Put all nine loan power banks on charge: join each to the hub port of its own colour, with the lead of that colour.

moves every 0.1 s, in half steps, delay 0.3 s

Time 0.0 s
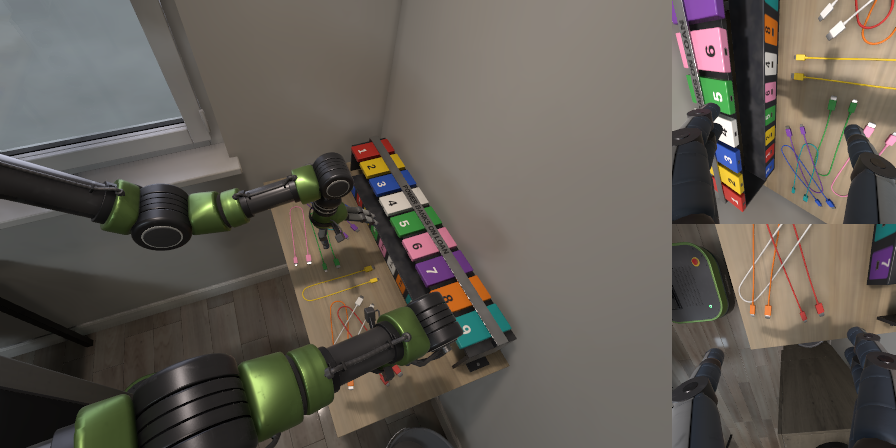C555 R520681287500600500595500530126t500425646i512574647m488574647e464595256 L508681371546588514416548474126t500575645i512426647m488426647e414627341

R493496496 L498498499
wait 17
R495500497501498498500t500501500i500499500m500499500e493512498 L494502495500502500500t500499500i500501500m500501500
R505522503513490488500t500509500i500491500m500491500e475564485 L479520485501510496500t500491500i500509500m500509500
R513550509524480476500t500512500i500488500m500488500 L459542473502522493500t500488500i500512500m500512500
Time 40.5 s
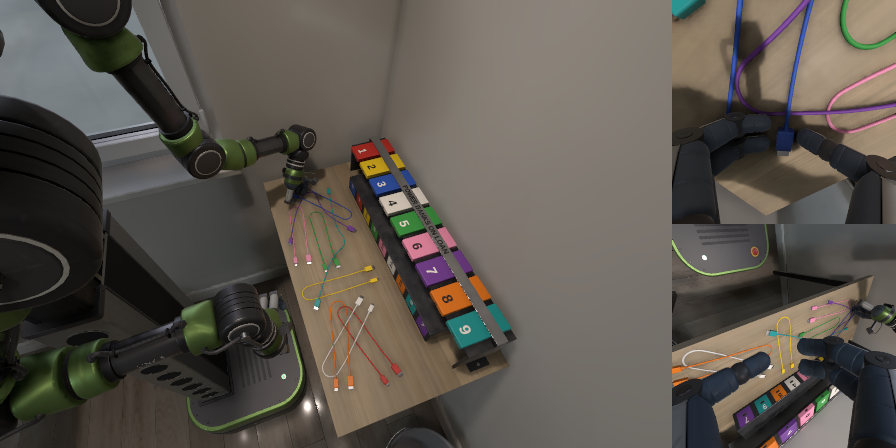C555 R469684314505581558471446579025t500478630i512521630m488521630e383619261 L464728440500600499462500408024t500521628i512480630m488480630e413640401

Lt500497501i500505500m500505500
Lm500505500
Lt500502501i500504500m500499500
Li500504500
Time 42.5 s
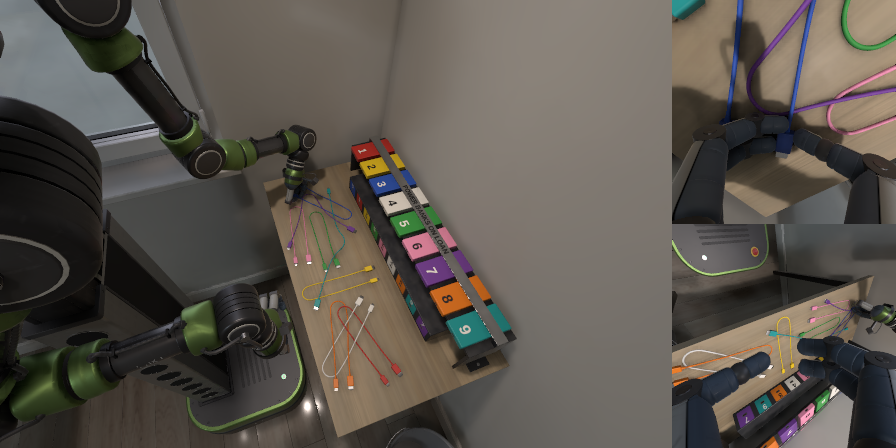C555 R469684314505581558471446579025t500478630i512521630m488521630e383619261 L464729440501600500462500408009t500517627i512496630m488486630e413640401

L499500498
L499494498
L499486498
L501480498
L516474489502496499500
L534474480502490499500
R499500498 L557484473502486499500
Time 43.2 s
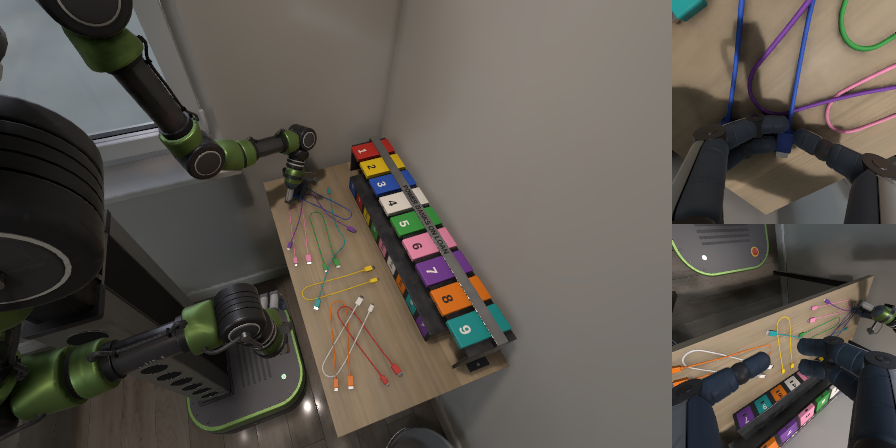C555 R469684314505581558471446579025t500478630i512521630m488521630e383619261 L464727440500600500462500408009t500517628i512496630m488486630e413640400

L567500472500484500500
L560518478
L540526488
L514522498
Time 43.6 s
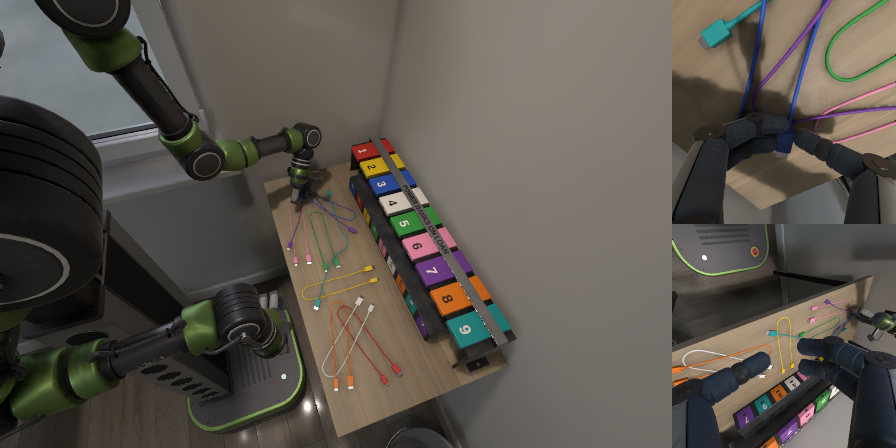C555 R469684314505581558471446579025t500478630i512521630m488521630e383619261 L472724436500600501468501405009t500517628i512496630m488486630e415640400

L495510504
L480502504
L476500503
L476500503
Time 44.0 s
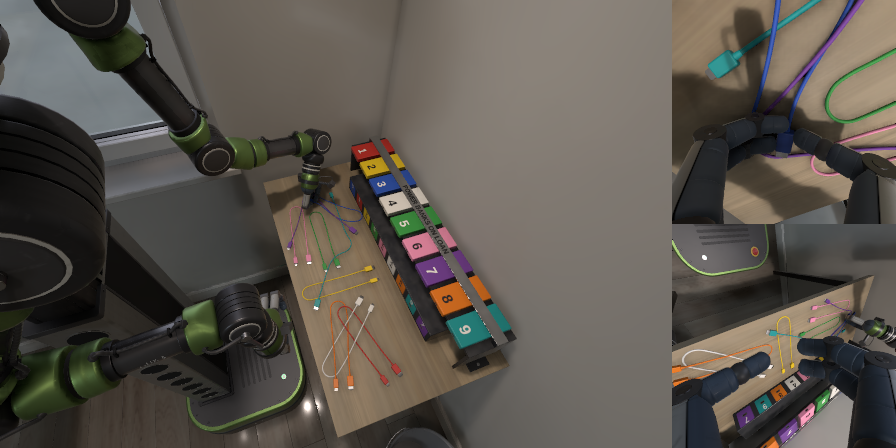C555 R469684314505581558472446579025t500478630i512521630m488521630e383619261 L477728435500600500470500404009t500517628i512496630m488486630e419639403

L480500504
L487500504t500499500i500498499m500500499
Lt500502501i500490500m500496500
Lt500504502i500486500m500494501
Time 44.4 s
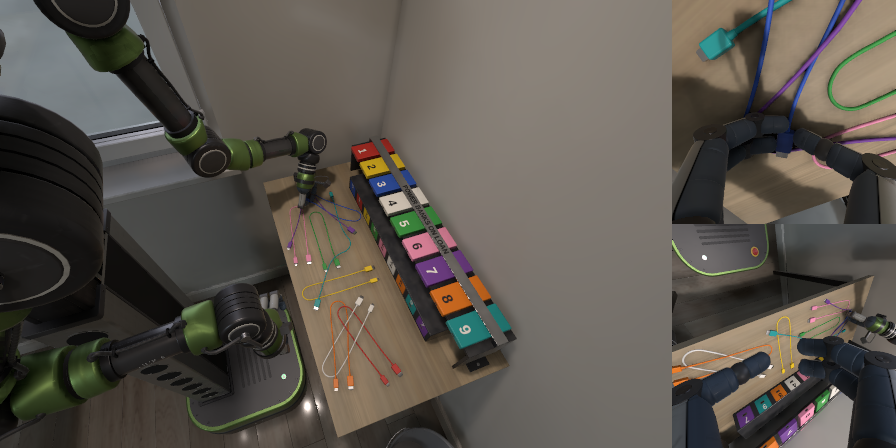C555 R469684314505581558471446579025t500478630i512521630m488521630e383619261 L473728435500600500470501405009t500517628i512496630m488486630e416639402

Lt500505501i500485500m500494501
Lt500503501
Li500495500
hold
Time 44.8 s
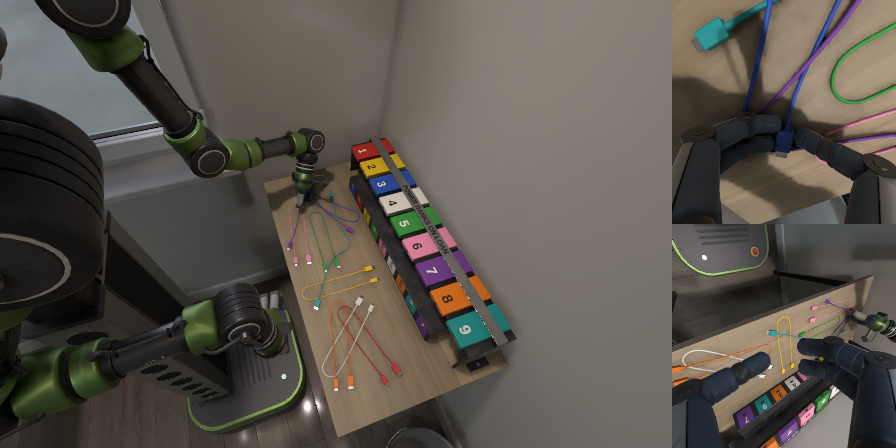C555 R469684314505581558471446579025t500478630i512521630m488521630e383619261 L473728436500600500470500404020t500520629i512484630m488482630e416640401

L498496499
L498478499
L498458499
L498442499501498498500
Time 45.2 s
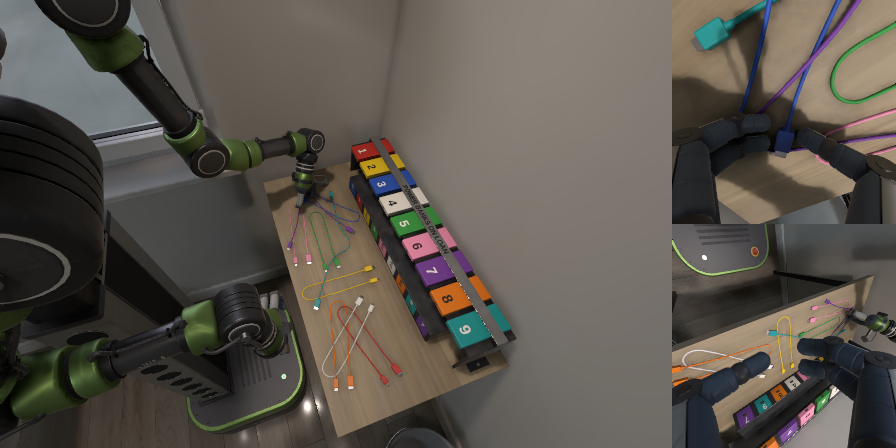C555 R469684314505581558471446579025t500478630i512521630m488521630e383619261 L472728436500600500470500404025t500522630i512479630m488480631e416640401

L498442499
L496458499501498498500
hold
hold
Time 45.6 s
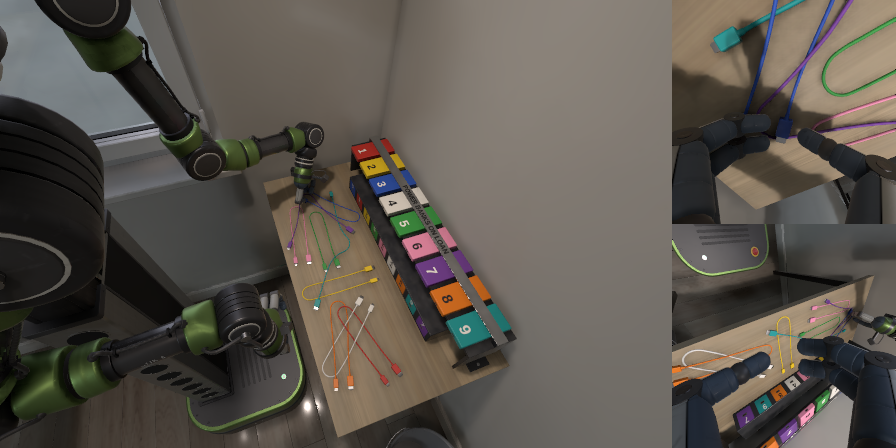C555 R469684314505581558471446579025t500478630i512521630m488521630e383619261 L472719435501600501471501404025t500522630i512479630m488480631e412640399

hold
hold
L505486490512520490500t500509500i500492500m500492500
L512470478522540481500t500517507i500484507m500483507
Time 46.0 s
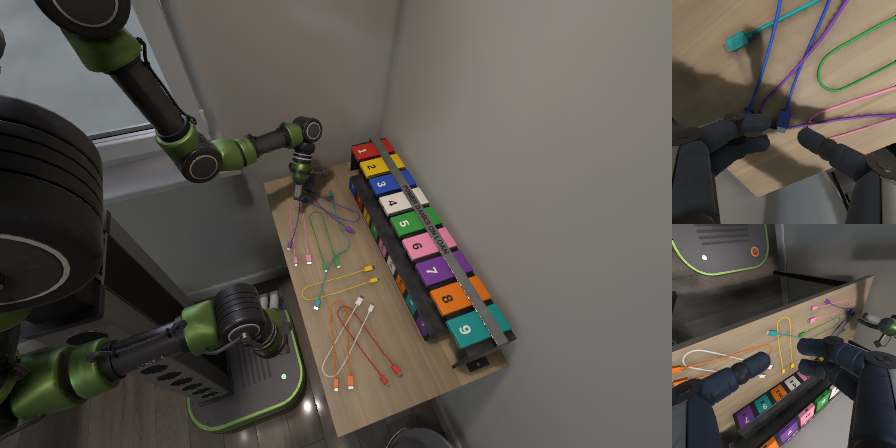C555 R469684314505581558471446579025t500478630i512521630m488521630e383619261 L472717436502600501472502404025t500522630i512479630m488480631e412640398

L516462468528556475500t500520515i500478516m500477516
L519464465527562478500t500515514
L521472465522566481500i500490509
L525478465519568488500t500504504
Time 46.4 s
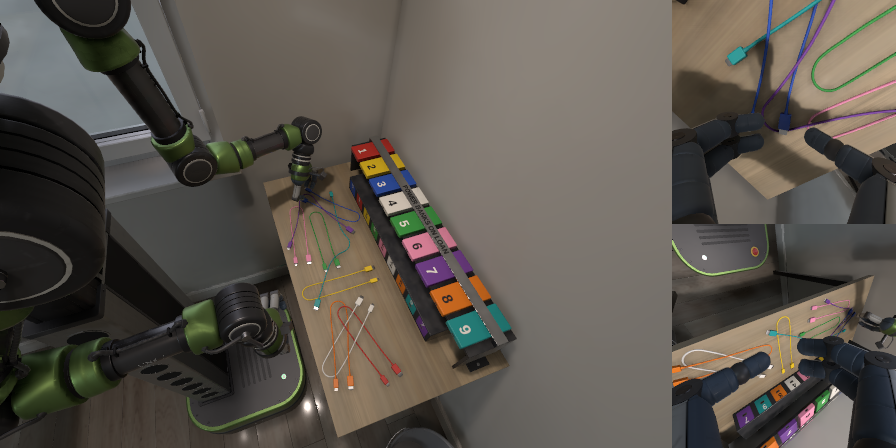C555 R469684314505581558471446579025t500478630i512521630m488521630e383619261 L474713433512599510455514412053t500536636i512466637m488465638e406641393

L527482465517570493500t500502501
L527486465515572495500
L529488462512572499500t500501500
L529492462511572501500
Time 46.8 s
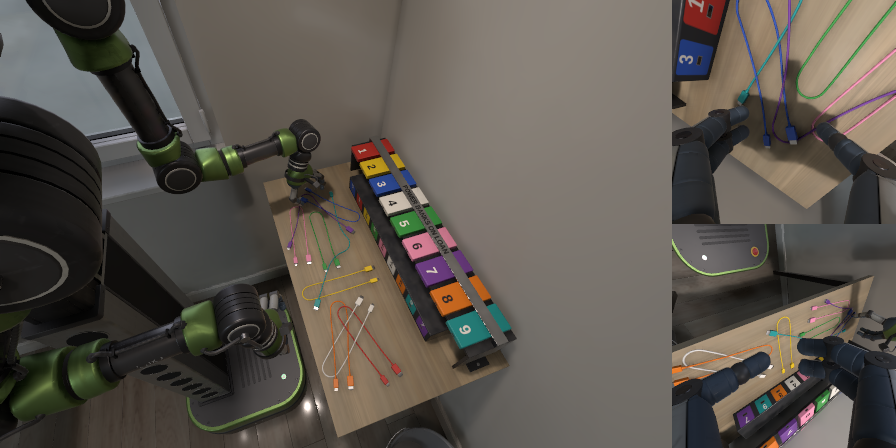C555 R469684314505581558471446579025t500478630i512521630m488521630e383619261 L479709427526596515425529440072t500545646i512455646m488455647e401641390

L530494462510570505500
L530496462511570507500
L530496460507570510500
L532498459505572511500
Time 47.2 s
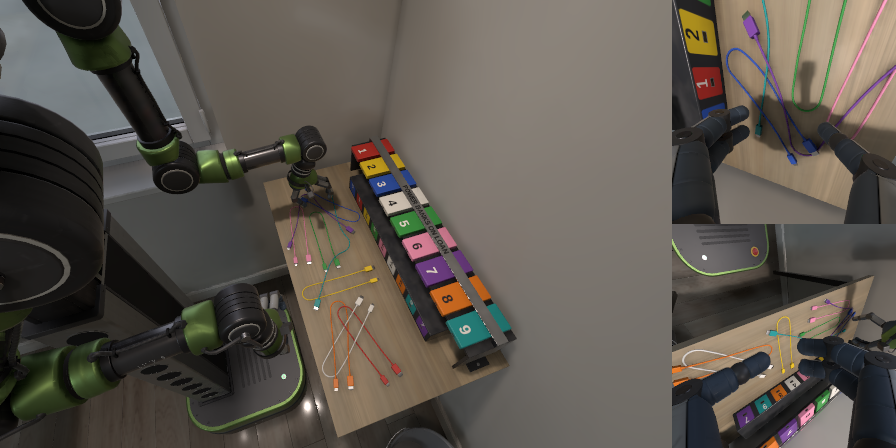C555 R469684314505581558471446579025t500478630i512521630m488521630e383619261 L484707420531595509407532480073t500545645i512455646m488455647e402641390

L534498461504570513500
L534500459503570516500
L536498458501570518500
L537498456500570521500
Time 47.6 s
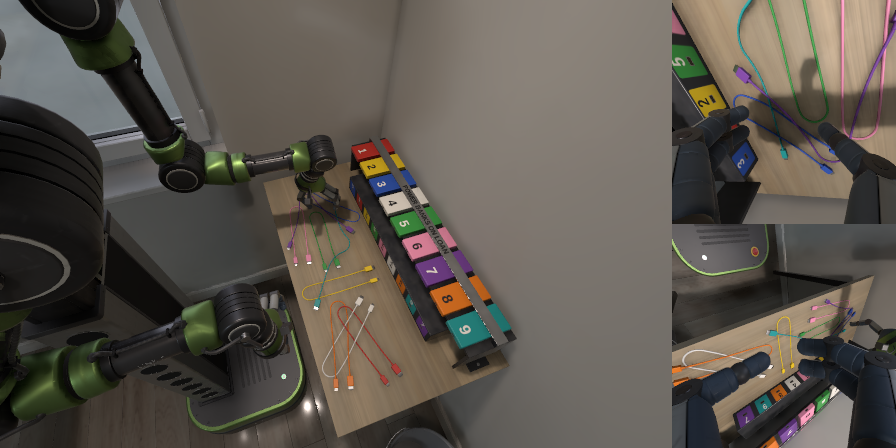C555 R469684314505581558471446579025t500478630i512521630m488521630e383619261 L490707413526596500406526523073t500545645i512455646m488455647e407641391

L537498456499570517500
L537500456497570511500
L533500457497570503500
L533500457498570499500
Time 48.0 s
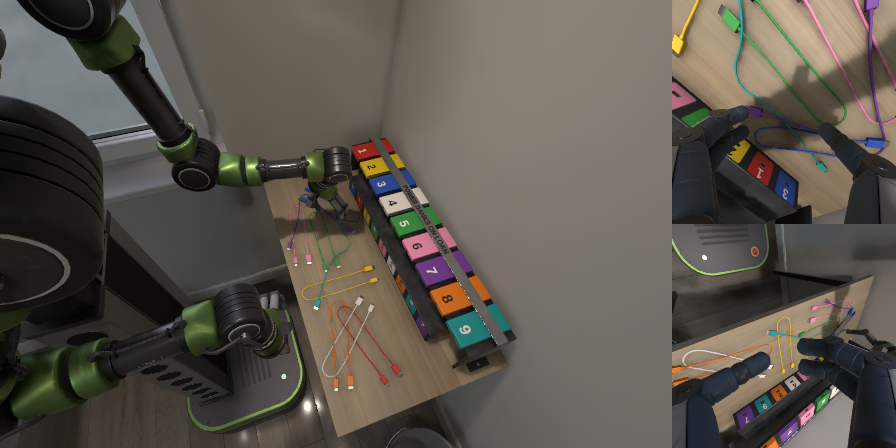C555 R469684314505581558471446579025t500478630i512521630m488521630e383619261 L496707405513599492422515561073t500545645i512455646m488455647e417640391

L531500457497572497500
L531502457495572497500
L534504459495572497500
L534506459495572497500
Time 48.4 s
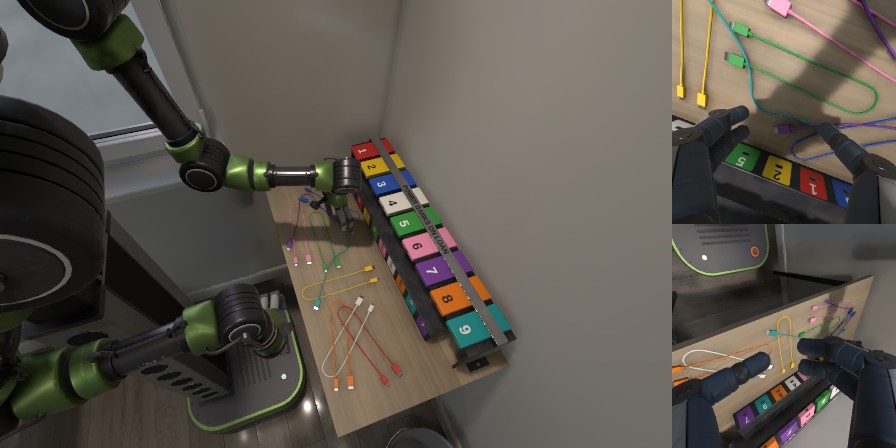C555 R469684314505581558471446579025t500478630i512521630m488521630e383619261 L502707397507599486454516588073t500545645i512455646m488455647e421639390

L534510459495572497500
L530518462496570499500
L524532468496556499500
L517546478498540499500
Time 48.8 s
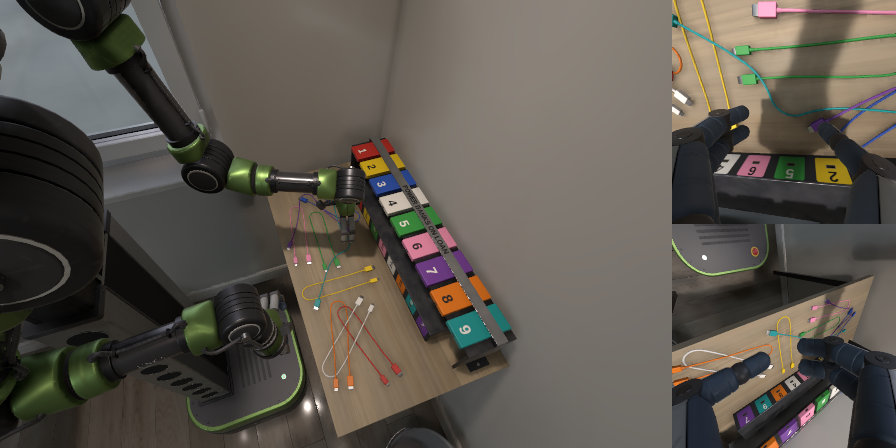C555 R469684314505581558471446579025t500478630i512521630m488521630e383619261 L508708390500598481497519598073t500545645i512455646m488455647e423639388

L507556488498522499500
L501554496
L498538501
hold
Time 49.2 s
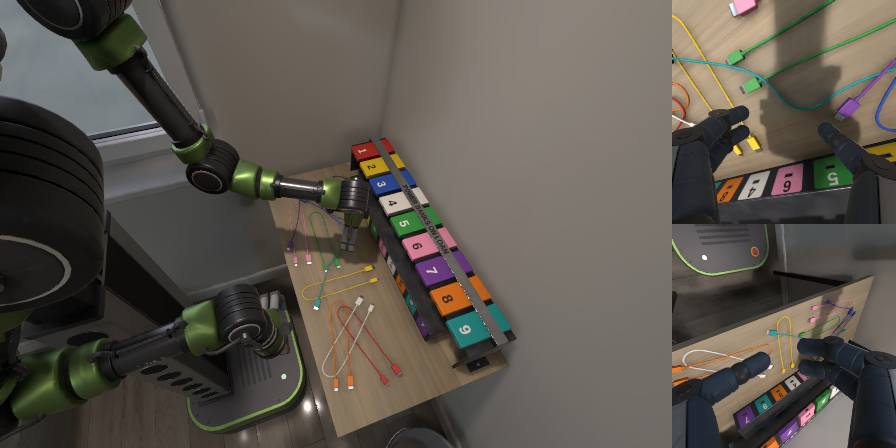C555 R469684314505581558471446579025t500478630i512521630m488521630e383619261 L512715385494598480525520595073t500545645i512455646m488455647e427638387

L498504501
hold
hold
L498508501
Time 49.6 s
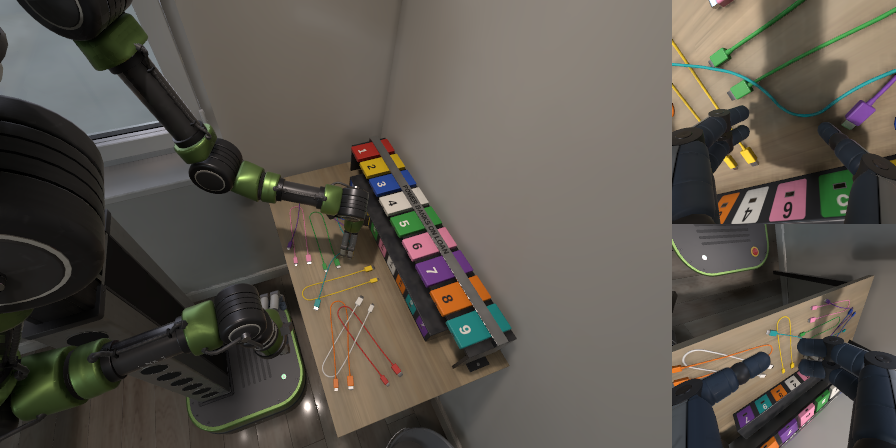C555 R469684314505581558471446579025t500478630i512521630m488521630e383619261 L512720385494598480526521594073t500545645i512455646m488455647e428638387

L496514501
L485514505
L469506507
L453506510
L449504511
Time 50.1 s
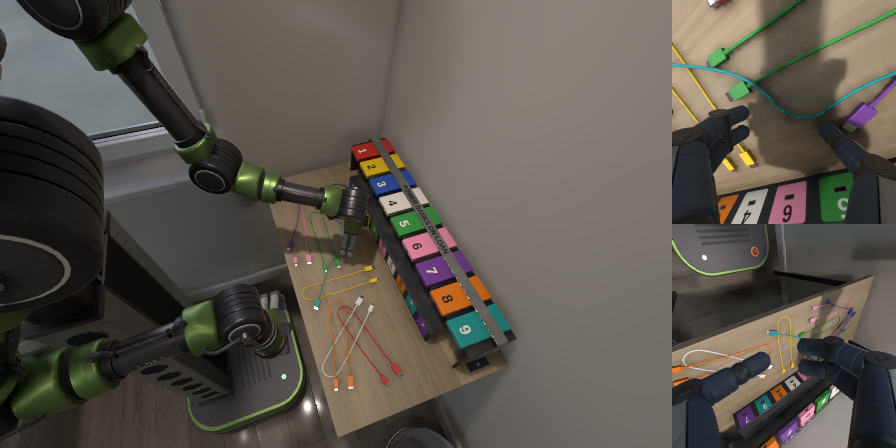C555 R469684314505581558471446579025t500478630i512521630m488521630e383619261 L512722385495598480525521594073t500545645i512455646m488455647e428638387

L447504511
L451500510t500497495i500505494m500504495
L464484506t500488484i500513484m500512485
L483468505i500512485m500512485
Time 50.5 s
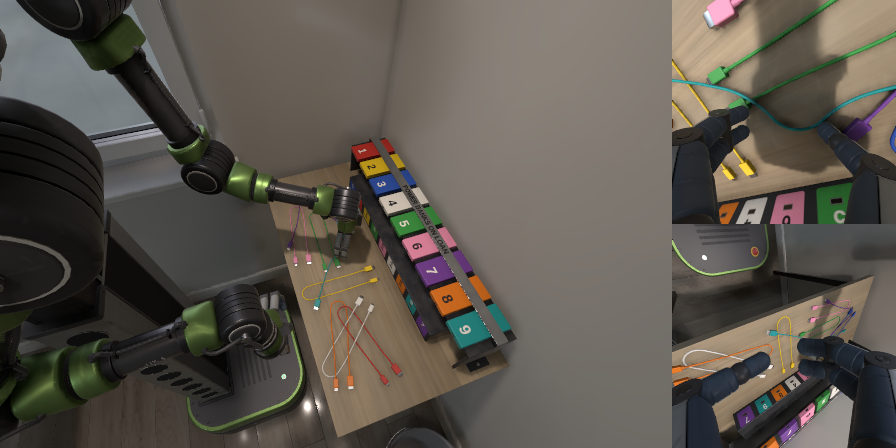C555 R469684314505581558471446579025t500478630i512521630m488521630e383619261 L505722387495598481526520595072t500545645i512455646m488455647e420640388

L498468507502504499500t500489489i500510490m500511489
L506482513504508499500t500489496i500510497m500510496
L507494517506512498500t500489499i500510499m500510499
L510498520506512498500t500494499i500506499m500506499
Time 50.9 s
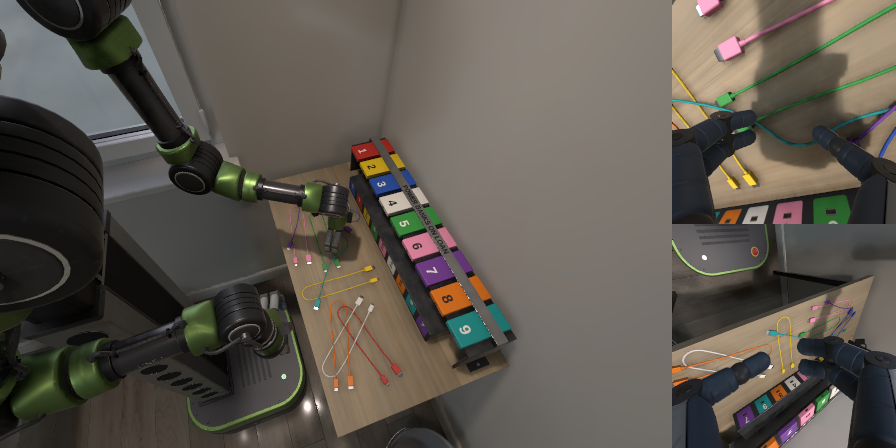C555 R469684314505581558471446579025t500478630i512521630m488521630e383619261 L500719388495598480526520594049t500534632i512468632m488468633e414641389

L510498520506514498500
L512498519507514496500t500497499i500502499m500502499
L511498517507514496500t500498500i500502500m500502500
L509498518507514496500t500498500i500501500
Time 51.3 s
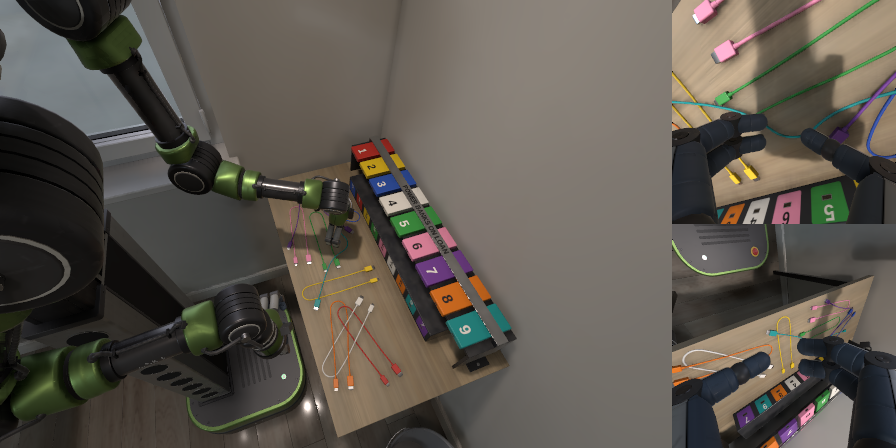C555 R469684314505581558471446579025t500478630i512521630m488521630e383619261 L501717391495598484532517593030t500524630i512477631m488477631e415640389

L509498518505512496500t500496498i500503499m500503499
L509500518505512496500t500499500i500501500m500501500
L509500518505512496500t500500501
L510500520507514496500
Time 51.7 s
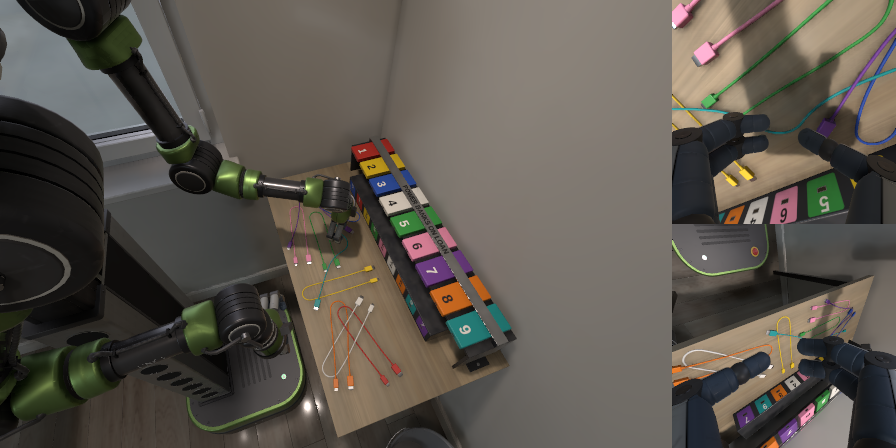C555 R469684314505581558471446579025t500478630i512521630m488521630e383619261 L503717395495599488541513591026t500522629i512479630m488479631e415640389

L510498520507514496500
L509498518508514498500
L509498518506514498500
L509498518505514496500
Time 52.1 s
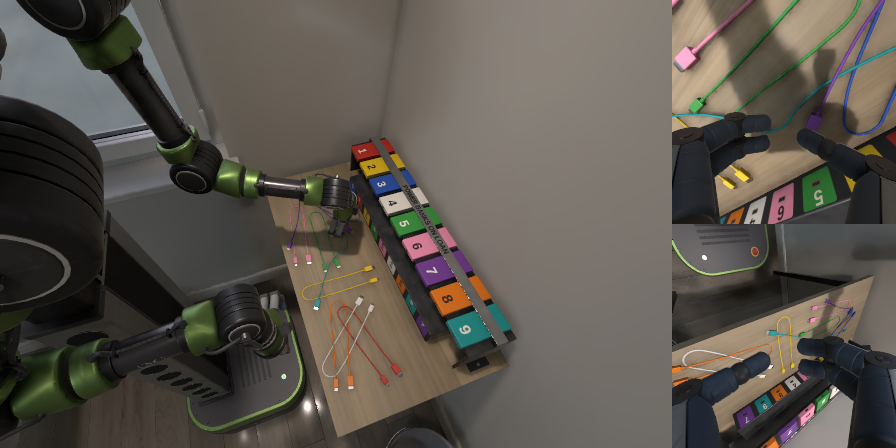C555 R469684314505581558471446579025t500478630i512521630m488521630e383619261 L506717398497600492548509587025t500521630i512480630m488480630e415640389

L509500518505512496500
L509500518507512496500
L509500518507512496500
L509498518505512496500
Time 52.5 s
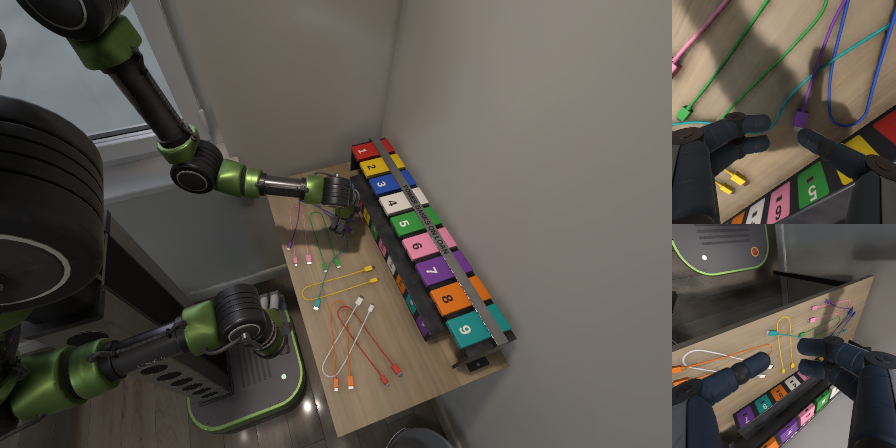C555 R469684314505581558471446579025t500478630i512521630m488521630e383619261 L507717401498600496555505583025t500521630i512480630m488479630e415640390

L506498513503510497500
hold
L501498502502502499500
hold
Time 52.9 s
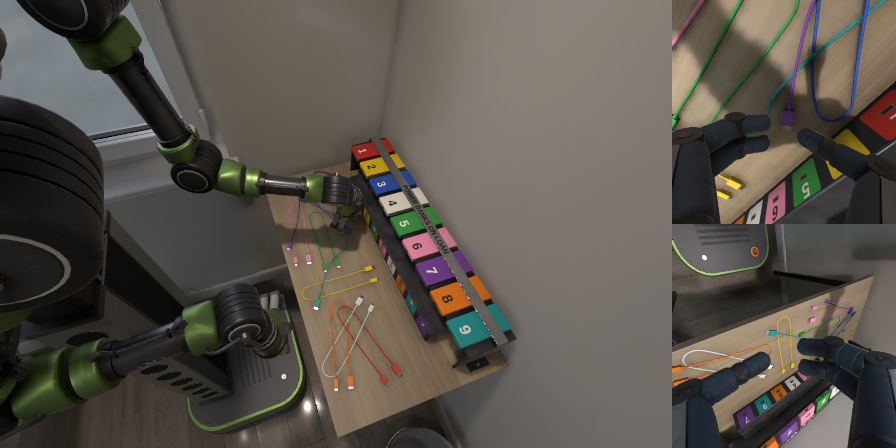C555 R469684314505581558471446579025t500478630i512521630m488521630e383619261 L509717405499600499561501579025t500521630i512480630m488479630e415640390

hold
L496514501500498500500
L494528502
L495536504498496499500
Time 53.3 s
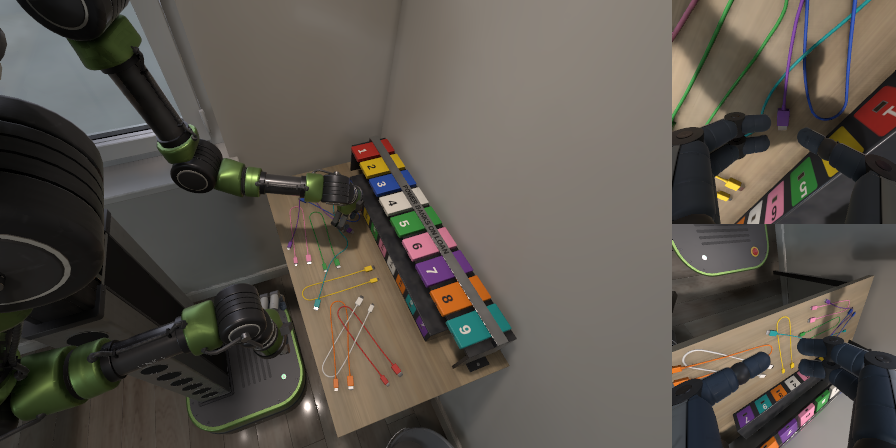C555 R469684314505581558471446579025t500478630i512521630m488521630e383619261 L510717405500600500562500578025t500521630i512480630m488479630e415640390

L495538504
L497538503
L496536501
L498532501
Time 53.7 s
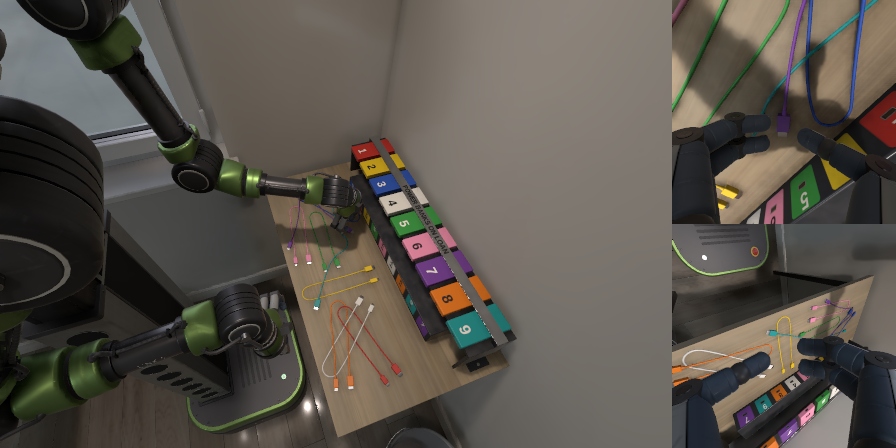C555 R469684314505581558471446579025t500478630i512521630m488521630e383619261 L509722405500600500561500579025t500521630i512480630m488479630e416640390

L498526501
hold
L498510499t500496500i500504501m500504500
Lm500505500
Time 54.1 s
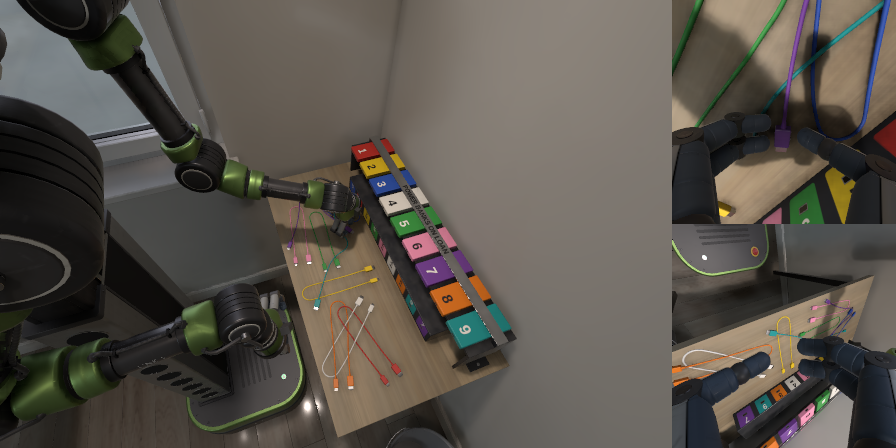C555 R469684314505581558471446579025t500478630i512521630m488521630e383619261 L509728406500600500561500579024t500521629i512480630m488479630e418640390

Li500501501
Lt500496501i500498501m500505500
Lt500496501i500498501m500505500
Lm500505500
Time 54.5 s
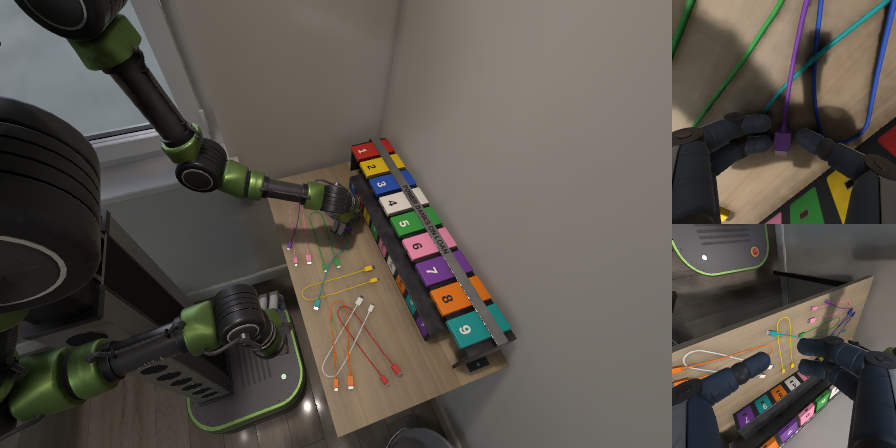C555 R469684314505581558471446579025t500478630i512521630m488521630e383619261 L509728406500600500561500579019t500518629i512480630m488483630e418640390

Lt500500501i500500501m500501499
Lt500498499i500503500m500502498
Lt500497498i500504500m500503498
hold
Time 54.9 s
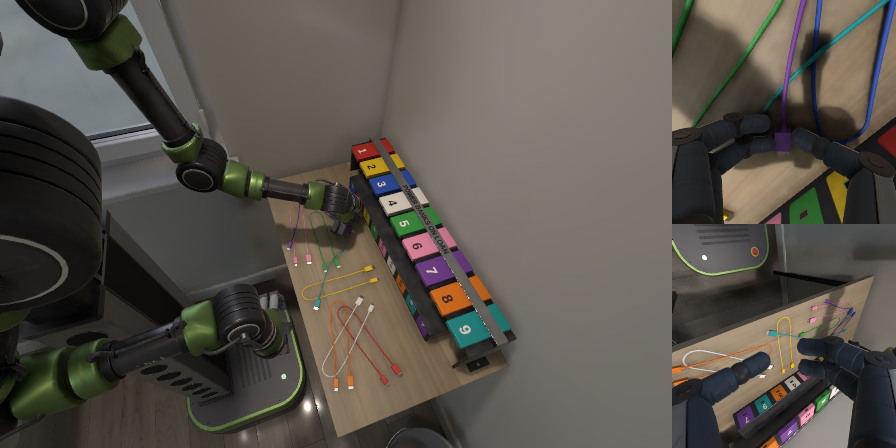C555 R469684314505581558471446579025t500478630i512521630m488521630e383619261 L509728406500600500561500579015t500515629i512479629m488486631e418640390

hold
hold
L499496502
L499486502
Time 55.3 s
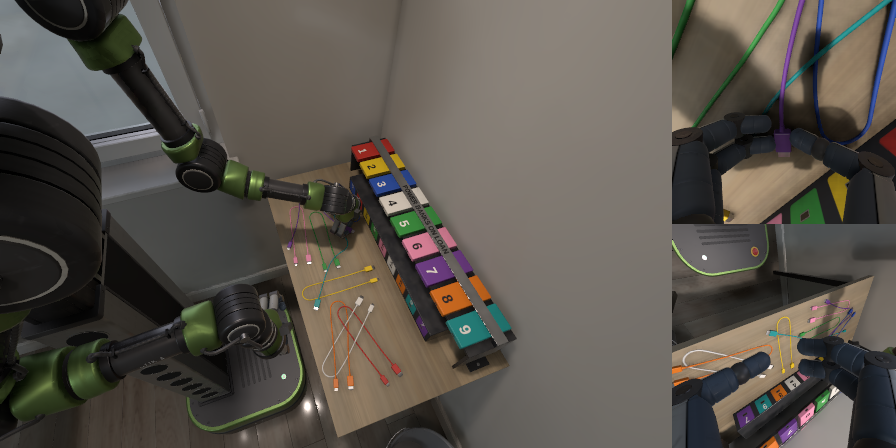C555 R469684314505581558471446579025t500478630i512521630m488521630e383619261 L509728406500600499561500579014t500514628i512480628m488486630e418640390

L501486502
L500490500
hold
hold
